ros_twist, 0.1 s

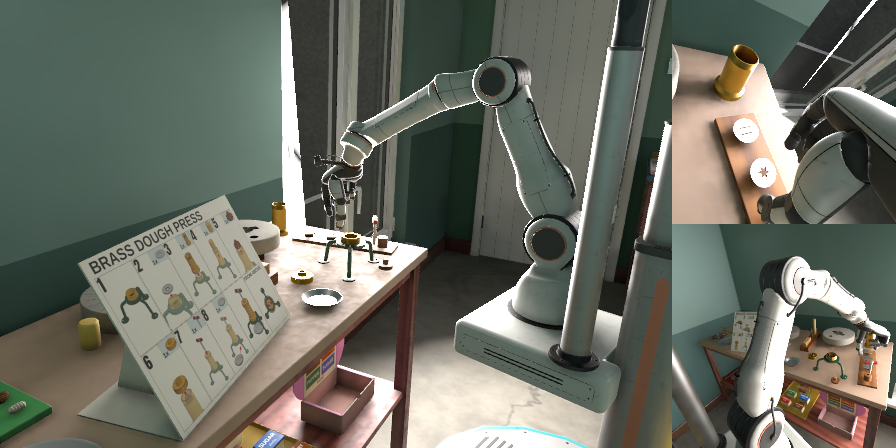R 729 0 80, 0 -1 -100, 89 -45 1, 44, tips 22 19 176, 22 105 165, 8 62 106, -14 57 94, -30 55 85. Base. Camera -351 1120 548, 66 -69 -30, -72 -70 2

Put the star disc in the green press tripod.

twist: {linear: {x: 0.004, y: 0.001, z: -0.004}, angular: {x: 0.00, y: 0.00, z: 0.00}}
gripper: {position: 0.034}
thumb: {thumb_x: 0.001, thumb_y: 0.039, thumb_z: -0.085}
index: {index_x: 0.000, index_y: 0.000, index_z: 0.000}
middle: {middle_x: 0.000, middle_y: 0.000, middle_z: 0.000}
ring: {ring_x: 0.000, ring_y: 0.000, ring_z: 0.000}
little: {little_x: 0.000, little_y: 0.000, little_z: 0.000}
cmd_vel: {linear: {x: 0.000, y: 0.000}, angular: {z: 0.00}}
